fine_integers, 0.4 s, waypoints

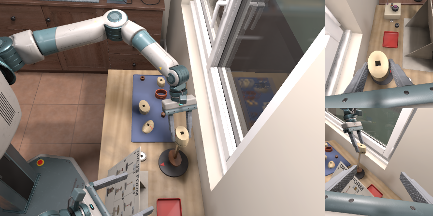R 629 -191 400, 71 55 -43, 67 -72 18, 128. L 774 99 272, 20 -51 -84, -93 -37 0, 59. Base. Camera 666 -423 1189, 2 58 -81, 99 9 8
62913,-19133,40047,-22427,-10211,-15193,12800,77418,9912,27233,22721,-15323,6713,5890,0,0,0

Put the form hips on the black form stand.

62927,-19068,40048,-22434,-10225,-15189,12800,77381,9790,14450,22654,-15401,6674,4901,-11,7,-1
